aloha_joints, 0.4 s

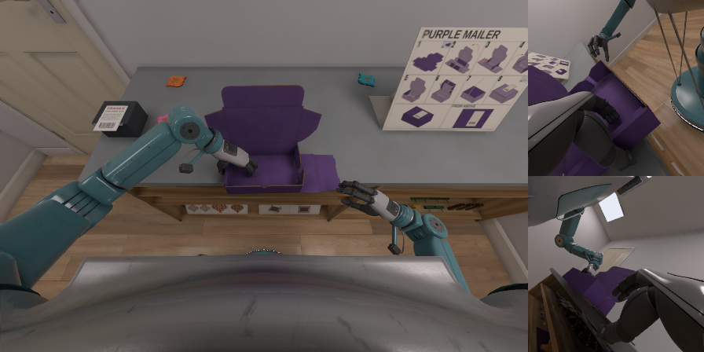R joints -14 21 17 93 128 -77 -109, 342 -241 781, 46 74 -49, 22 44 87, 57, tips 15 11 124, 21 83 125, 4 83 125. L joints 45 32 -50 107 65 -79 -35, 421 88 781, 1 11 -99, -2 99 11, 64, tips 15 -7 124, 22 -85 125, 4 -86 125. Torso joints 247. Base. Head 0 63. Camera 155 0 1281, 45 0 -89, 0 -100 0
[0.793, 0.552, -0.876, 1.876, 1.131, -1.374, -0.605, 0.67, 0.015, -0.007, 0.124, 0.022, -0.085, 0.125, 0.004, -0.086, 0.125, -0.251, 0.367, 0.301, 1.631, 2.236, -1.352, -1.896, 0.59, 0.015, 0.011, 0.124, 0.021, 0.083, 0.125, 0.004, 0.083, 0.125, 0.247, 0.000, 0.000, 0.000, 0.000, 1.101]

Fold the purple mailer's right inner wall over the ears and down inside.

[0.782, 0.549, -0.887, 1.858, 1.116, -1.362, -0.616, 0.68, 0.015, -0.007, 0.124, 0.021, -0.087, 0.125, 0.004, -0.087, 0.125, -0.080, 0.287, 0.273, 1.079, 2.278, -1.632, -2.210, 0.59, 0.015, 0.011, 0.124, 0.021, 0.083, 0.125, 0.004, 0.083, 0.125, 0.247, 0.000, 0.000, 0.000, -0.001, 1.101]
